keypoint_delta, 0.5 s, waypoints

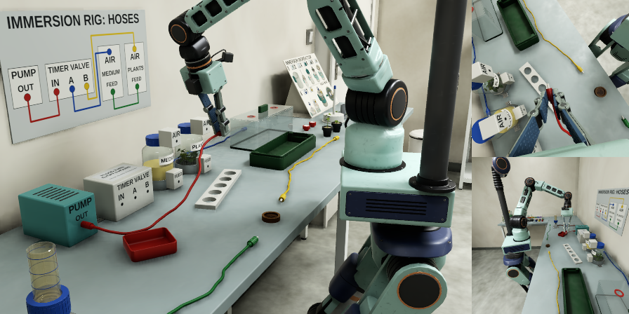R -45 297 1250, 25 92 29, 76 0 -65, 13. Base. Camera 495, 0 29 96, 100 1 0

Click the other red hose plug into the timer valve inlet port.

R420427424481500502468500531 B500500500
